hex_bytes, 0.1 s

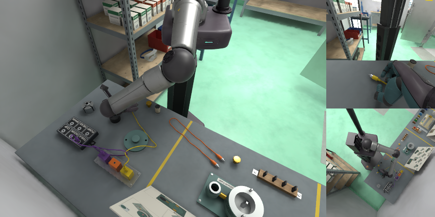R -190 725 622, -29 86 41, 81 0 58, 11, tips 17 29 106, 17 66 107, 6 43 74, -10 40 66, -21 39 60. Base. Camera 752, 0 77 64, 100 0 0

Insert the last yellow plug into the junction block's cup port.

81482E857800800800E2C800800800800800800800800800800800800800800800800800800
